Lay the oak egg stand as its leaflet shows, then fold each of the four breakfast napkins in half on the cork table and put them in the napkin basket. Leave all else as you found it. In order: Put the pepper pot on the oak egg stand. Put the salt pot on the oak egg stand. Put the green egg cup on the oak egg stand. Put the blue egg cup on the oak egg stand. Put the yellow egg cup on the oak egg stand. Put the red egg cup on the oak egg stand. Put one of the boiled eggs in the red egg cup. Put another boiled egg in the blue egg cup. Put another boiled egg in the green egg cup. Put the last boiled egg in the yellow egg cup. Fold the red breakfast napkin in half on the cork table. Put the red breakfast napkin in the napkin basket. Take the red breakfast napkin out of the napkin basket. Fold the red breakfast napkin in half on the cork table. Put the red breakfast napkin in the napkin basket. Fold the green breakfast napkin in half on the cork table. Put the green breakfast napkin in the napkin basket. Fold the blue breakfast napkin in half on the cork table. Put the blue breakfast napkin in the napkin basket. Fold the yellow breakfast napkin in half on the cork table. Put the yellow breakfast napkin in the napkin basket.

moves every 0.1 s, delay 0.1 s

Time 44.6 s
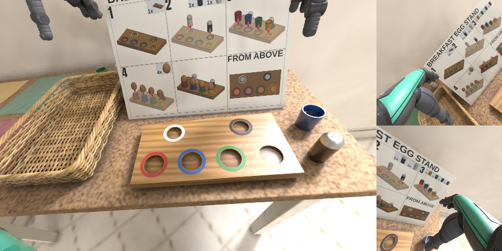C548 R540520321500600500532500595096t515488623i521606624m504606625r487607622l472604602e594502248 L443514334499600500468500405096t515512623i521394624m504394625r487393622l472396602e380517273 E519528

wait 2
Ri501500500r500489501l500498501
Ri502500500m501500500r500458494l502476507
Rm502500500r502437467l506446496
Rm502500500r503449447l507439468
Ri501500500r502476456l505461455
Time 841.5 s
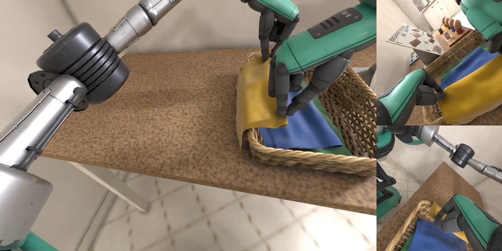C547 R532548299500600500403499523000t515540625i516552626m506545562r490543556l478542551e608520234 L543548346499600500403500523000t514460626i516447626m507455563r490457556l478458551e454524310 E522528

R515509496500500501500 L515509496
R515508497 L515509497
R515509497500500501500 L515509497500500501500
R515509496500500502500 L515509496500500502500
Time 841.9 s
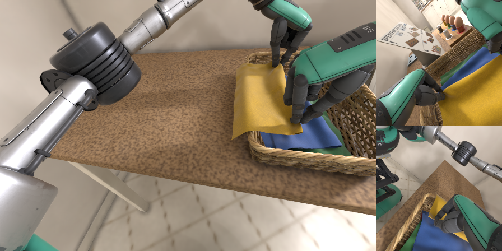C547 R539552298499600501403498523000t515540625i516552626m506545562r490543556l478542551e611524229 L550552344498600501403498523000t514460626i516447626m507455563r490457556l478458551e460524309 E522528

R515509496 L515509496501500502500
R515509496500500502500 L515510496
R515509496 L515509497501500501500
R515508496500500501500e505502487 L515508497
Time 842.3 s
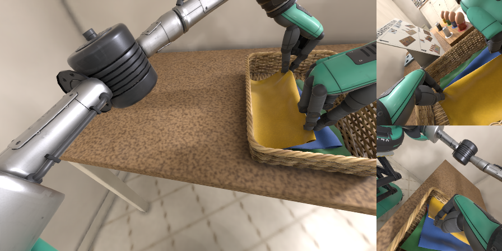C547 R545556296496600501403496523000t515540625i516552626m506545562r490543556l478542551e613527223 L556556343496600501403496523000t514460626i516447626m507455563r490457556l478458551e467525307 E522528

R516507496 L516507496501500501500
R515506496500500501500 L515507496
R514506497 L514505496500500501500
R512505497 L512504497e518494489
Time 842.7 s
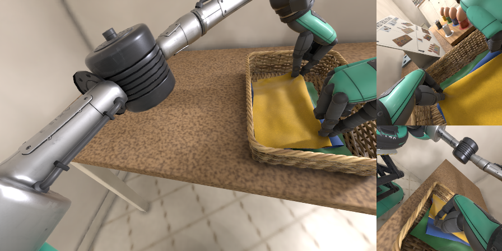C547 R552559294494600501403494523000t515540625i516552626m506545562r490543556l478542551e615528218 L563560341494600502403494523000t514460626i516447626m507455563r490458556l478458551e475525303 E522528

R509503498500500501500 L509503498
R506502498 L506502498501500500500
R503501499 L503502499
hold
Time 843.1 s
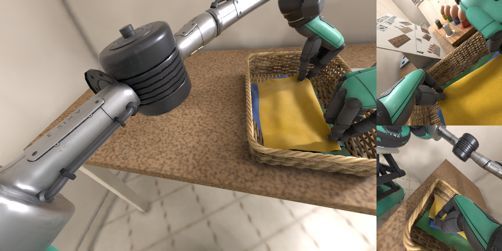C547 R557562294493600501403493523000t515540625i516552626m506545562r490543556l478542551e616529215 L567562340493600502403493523000t514460626i516447626m507455563r490457556l478458551e481524300 E522528

hold
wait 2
Rt501512496
Rt501506497i501495498m500499503r500499502l500499501 Lt501492497i501508497m500500502r500500502l501501501
Rt500495499i499506500m500498507r500499504l501498506 Lt501504499i500495500m500501506r500501503l500501503
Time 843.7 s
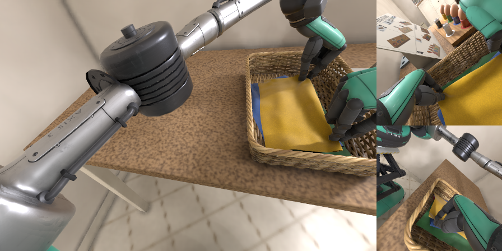C547 R557562293493600501403493523000t515540625i516552626m506545563r490543556l478541551e616529215 L567562340493600502403493523000t514460626i516447626m507455563r490458556l478458551e481524299 E522528

Rt500488499i498514500m500500508r500496507l501498505 Lt501513499i499487500m500503509r500502508l501503506
Rt500488500i498518500m500501507r500498507 Lt501514499i499486499m500501508r500501505l501502507
Rm500500506r500499505l500500502 Li499490499
Ri500506499r500501503 Lr500500502l500500502
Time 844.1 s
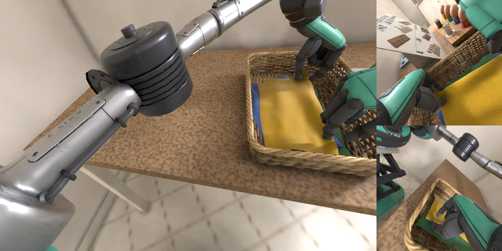C547 R557562293493600501403493523011t515529624i515564626m506544572r490540564l479539556e616529215 L567562340493600502403493523010t515471625i515435625m507457572r490459563l479461558e481524299 E522528

Rt500499500i500501500m500500501r500500502l500500502 Lt500501500m499500502r500500502l500500501
Rl500500502 Lr500500502
Lr500500502
Rm500500501
R500498500l501500501 L500498500i500501500
R500496500 L500495500
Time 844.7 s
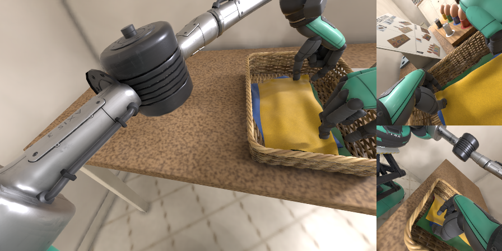C547 R557562293493600501403493523014t515526624i515567625m506544574r490540566l478539559e616529215 L567562340493600502403493523014t515474624i515433625m506457575r490459566l478461560e481524299 E522528

R499493500501500499500 L500492499
R499490500 L500490499
R500488499500500499500 L500488499500500499500
R500487499 L500487499
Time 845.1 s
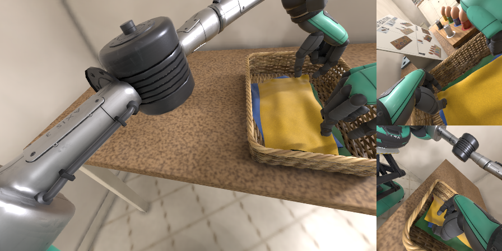C547 R557559294494600502403494523014t515526624i515567625m506544575r490540566l479539559e616529216 L568560340494600502403493523013t515473624i515433625m506457575r490459566l478461560e482523299 E522528

R499485500499500499500 L499486500499500499500
R500484500 L500484500
R500484500500500499500 L500484500500500499500
R500486500500500499500 L500485499500500499500
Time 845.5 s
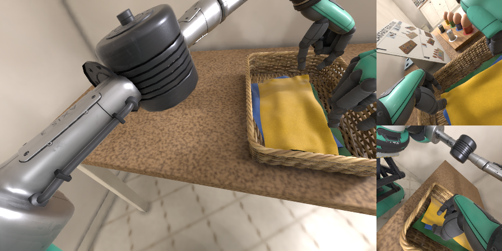C547 R557553293495600501403495523014t515526624i515567625m506544575r490540566l479539560e615527217 L568554340495600501403495523013t515473624i515433625m506457575r490459566l478461560e484520297 E522528

R499489500 L499489500
R500492500500500499500 L499492500500500499500
R500495500 L500496500
L500498500
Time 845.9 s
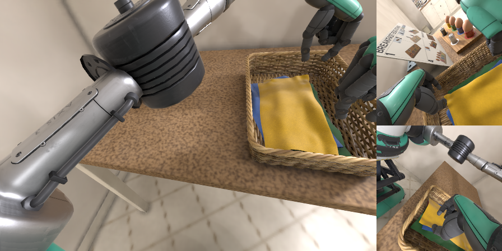C547 R557548294496600501403496523014t515526624i515567625m506544575r490540566l479539559e615525218 L568549340496600501403496523013t515473624i515433625m506457575r490459566l478461560e485517296 E522528

hold
hold
R500498499t500497500i500503500 L494496500t500503500i500496500
R499496499t500492500i500508500 L487493500t500509500i500491500e474498517
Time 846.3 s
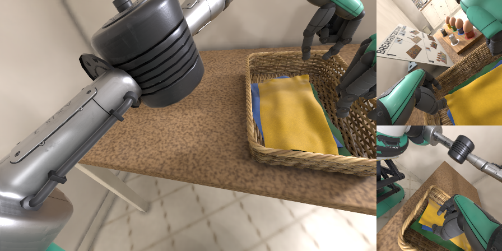C547 R557548294497600501403496523014t515526624i515567625m506544575r490540566l479539559e615525218 L568548340497600501403497523013t515473624i515433625m506457575r490459566l478461560e485517296 E522528

R498494499500500499500t500486500i500513500e499494501 L480489500500500499500t500514500i500486500e465496520
R497492499t500483500i499516500 L476487499t500517500i500483500e463497518
R497490498500500499500t500482500i500517500 L471483498499500498500t500518500i500482500e460497516
R497490497499500498500t500482500i500518500 L467484498t500518500i500482500e460498514
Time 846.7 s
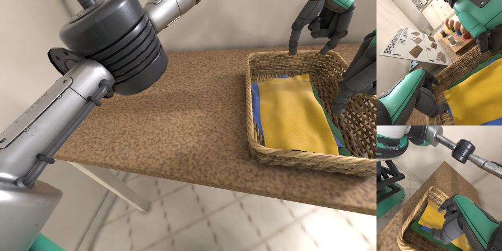C547 R556545293497600501403497523033t515514625i515580626m506544575r490540566l479539560e615523219 L560544340498600502403497523033t515486625i515419625m506457575r490459566l478461560e471516303 E522528

R497488498t501484500i501514500 L464483497499500499500t500518499i500484500e459498511
R497490497t500485498i500514498 L463486496499500499500t500514498i500488498e460499509
R497490496500500499500t500491498 L463487495500500499500i500493498
R497490495501501499500 L464489493501500499500
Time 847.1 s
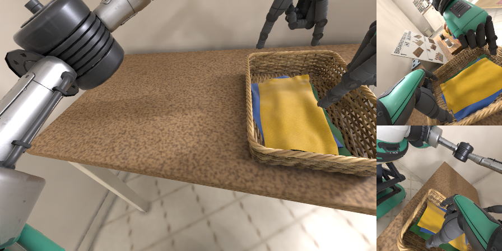C547 R555541292499600500403499523065t515492624i515601625m506544575r490540566l479539560e614521220 L545538339500600501403499523066t515509624i515398625m506457575r490459566l479461560e453515309 E522528

R497490494502502499500 L463490492
R498491493 L463491491501500500500
R497492493501502500500 L463492491
R497492493502503500500 L463492491501501500500e466498495
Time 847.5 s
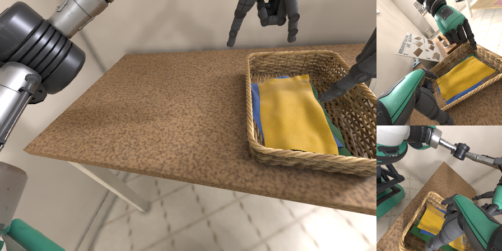C547 R554537290501600502403500525072t515488623i515605624m506544575r490540566l479539560e614520218 L529533336501600503403500522071t515512623i515394623m506457575r490459566l479461560e436516310 E522528

R497491492502503499500 L463493491
R498491491501502499500 L463493490501500500500
R497492492501502500500 L463494490501498500500
R497493492502502500500 L463494490501496500500
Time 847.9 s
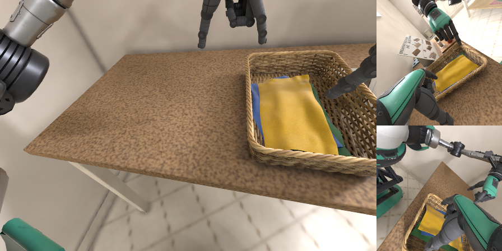C547 R553533287502600504404500529072t515488623i515606624m506544575r490540566l479539560e615519216 L513531333501600505403500523071t515512623i515394623m506457575r490459566l479461560e420517307 E522528

R498493492502503499500 L464494489501495500500
R498493491501503499500 L464495488501494500500
R497493491501503499500 L463496488501494500500e466502480
R497493491502503500500 L464497488501495501500
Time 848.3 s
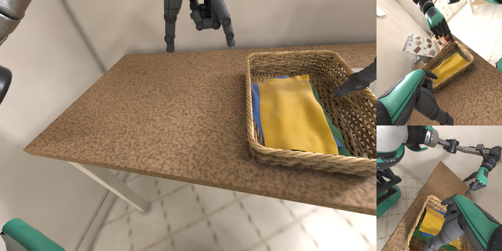C547 R552531283503600507405500533072t515488623i515606624m506544575r490540566l479539560e615518213 L497529328502600508401500515071t515512623i515394623m506457575r490459566l479461560e405519301 E522528

R498493492502503500500 L468497489501495501500
R499495493501503500500 L474497491501496500500
R499496495501502499500 L480498493501497500500
R499497497 L486499495500498500500
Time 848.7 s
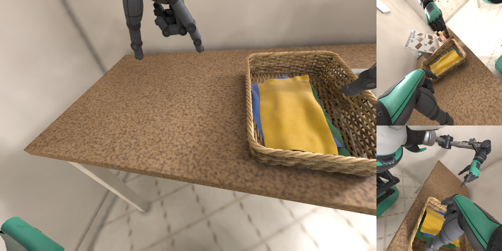C547 R551528280503600509407500537072t515488623i515606624m506544575r490540566l479539560e616518209 L483528324501599510400500508071t515512623i515394623m506457575r490459566l478461560e393521293 E522528

R500498498 L493499497
L498499499500499501500
hold
L500500500500500500500
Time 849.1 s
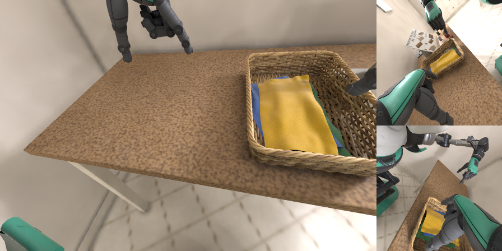C547 R551527279504599510407500538072t515488623i515606624m506544575r490540566l479539560e616517209 L479527323501599511400500505071t515512623i515394623m506457575r490459566l478461560e390521290 E522528

hold
hold
hold
hold
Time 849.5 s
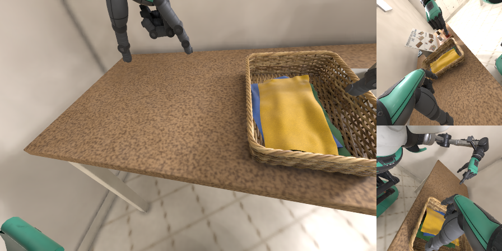C547 R551527279504599510407500538072t515488623i515606624m506544575r490540566l479539560e616517209 L479527323501599511400500505071t515512623i515394623m506457575r490459566l478461560e390521290 E522528

hold
hold
hold
hold
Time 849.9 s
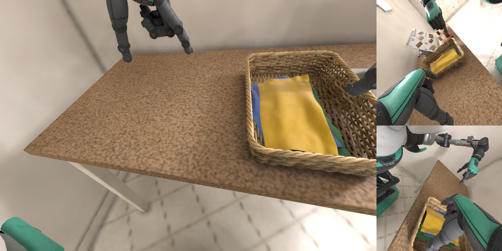C547 R551527279504599510407500538072t515488623i515606624m506544575r490540566l479539560e616517209 L479527323501599511400500505071t515512623i515394623m506457575r490459566l478461560e390521290 E522528

hold
hold
